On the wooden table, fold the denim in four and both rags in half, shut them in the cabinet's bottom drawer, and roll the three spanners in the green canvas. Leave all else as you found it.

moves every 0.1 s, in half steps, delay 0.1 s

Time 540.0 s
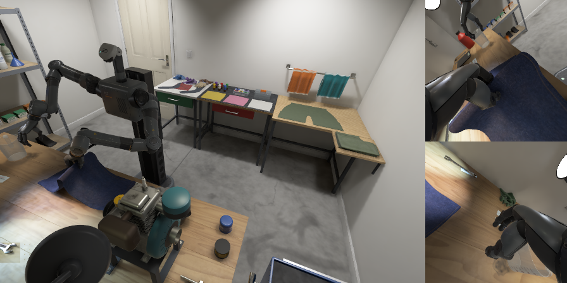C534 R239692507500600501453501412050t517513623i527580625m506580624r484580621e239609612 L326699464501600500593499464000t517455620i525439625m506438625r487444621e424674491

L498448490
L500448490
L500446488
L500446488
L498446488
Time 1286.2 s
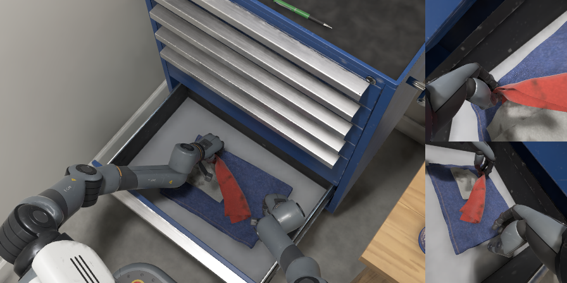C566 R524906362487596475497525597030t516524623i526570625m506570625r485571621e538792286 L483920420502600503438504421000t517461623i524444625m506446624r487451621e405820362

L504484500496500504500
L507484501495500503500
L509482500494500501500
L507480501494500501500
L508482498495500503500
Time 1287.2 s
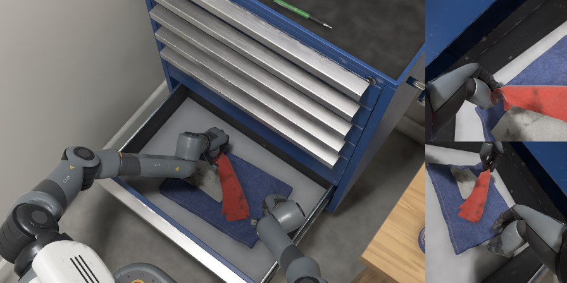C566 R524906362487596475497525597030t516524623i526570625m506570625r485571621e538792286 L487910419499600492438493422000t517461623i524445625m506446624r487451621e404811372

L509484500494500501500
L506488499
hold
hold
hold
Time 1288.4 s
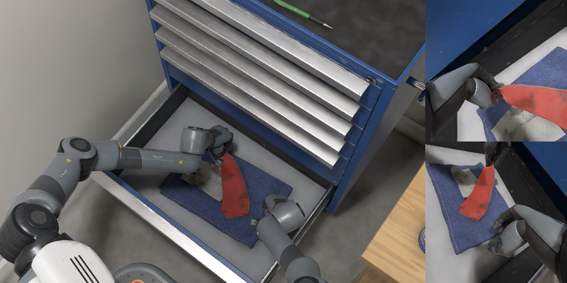C566 R524906362487596475497525597030t516524623i526570625m506570625r485571621e538792286 L490903416497599487439488422000t517461623i524445625m506446624r487451621e403807375

L512472483
L511472481496500502500
L509472482496500502500
L510472484496500502500
L509474482496500502500e499484512
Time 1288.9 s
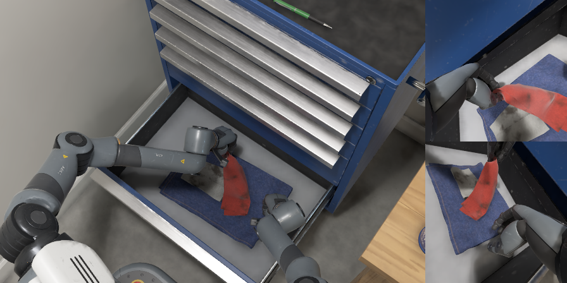C566 R524906362487596475497525597030t516524623i526570625m506570625r485571621e538792286 L493895412495599484440484422000t517461623i524445625m506446624r487451621e401804377

L506476481
L505476479498500501500
L507476479498500501500
L505476479
L505478479498500501500
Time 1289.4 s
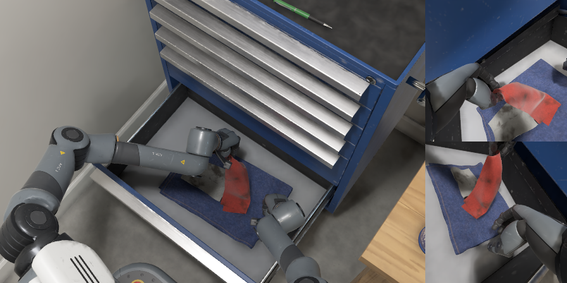C566 R524906362487596475497525597030t516524623i526570625m506570625r485571621e538792286 L495888406494598482440482422000t517461623i524445625m506446624r487451621e400801379

L505478479496500502500
L505478479
L505476479
L505476479
L505476479498500501500
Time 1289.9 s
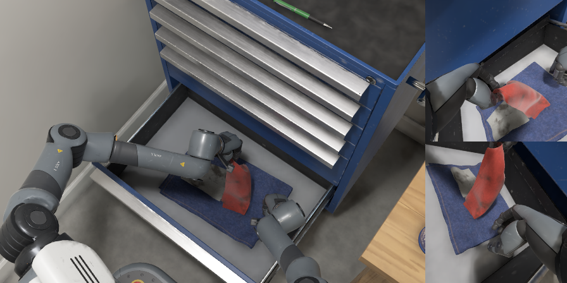C566 R524906362487596475497525597030t516524623i526570625m506570625r485571621e538792286 L496882400493598480440480422000t517461623i524445625m506446624r487451621e398799380

L505478479
L504478480
L505476482498502501500
L503474483
L503474483e499486507
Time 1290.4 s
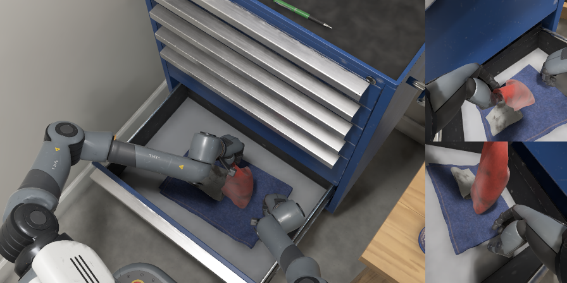C566 R524906362487596475497525597030t516524623i526570625m506570625r485571621e538792286 L497876395493598479440479423000t517461623i524445625m506446624r487451621e398798381

L501474484
L502474486
L503476483
L503476483
L501474484
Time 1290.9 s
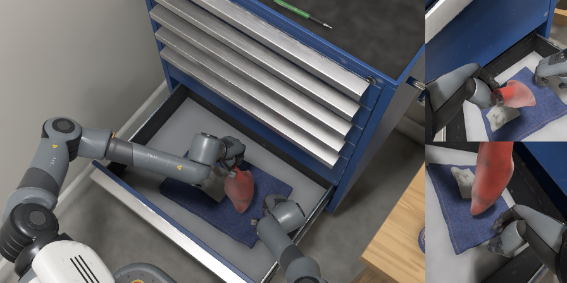C566 R524906362487596475497525597030t516524623i526570625m506570625r485571621e538792286 L498869391493597479440479423000t517461623i524445625m506446624r487451621e397796382

L502474486
L503480487
hold
hold
L500500500
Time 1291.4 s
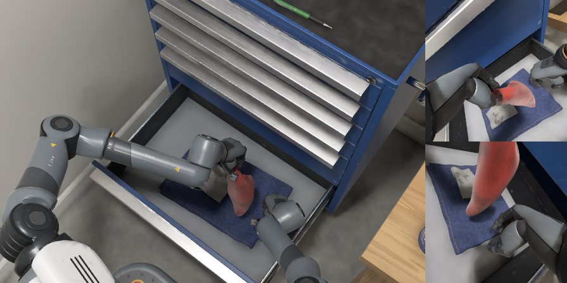C566 R524906362487596475497525597030t516524623i526570625m506570625r485571621e538792286 L498864387493597479440479423000t517461623i524445625m506446624r487451621e397794383

hold
hold
hold
hold
hold
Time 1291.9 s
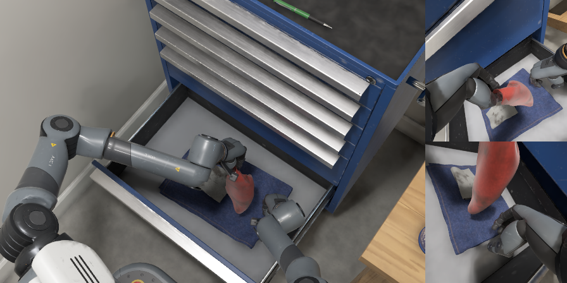C566 R524906362487596475497525597030t516524623i526570625m506570625r485571621e538792286 L498864387493597479440479423000t517461623i524445625m506446624r487451621e397794383

hold
hold
hold
hold
hold
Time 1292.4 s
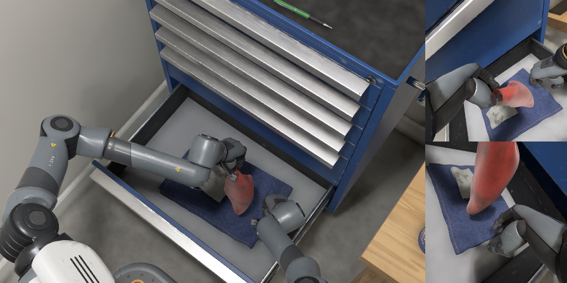C566 R524906362487596475497525597030t516524623i526570625m506570625r485571621e538792286 L498864387493597479440479423000t517461623i524445625m506446624r487451621e397794383

hold
hold
hold
hold
hold
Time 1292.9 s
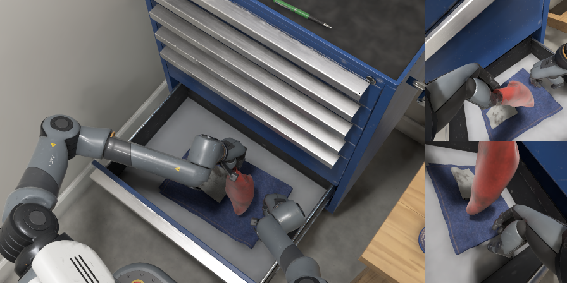C566 R524906362487596475497525597030t516524623i526570625m506570625r485571621e538792286 L498864387493597479440479423000t517461623i524445625m506446624r487451621e397794383

L499498498503508501500
L497496495504516500500
L499496494504518500500
L499498494504518500500
L497498495504518500500
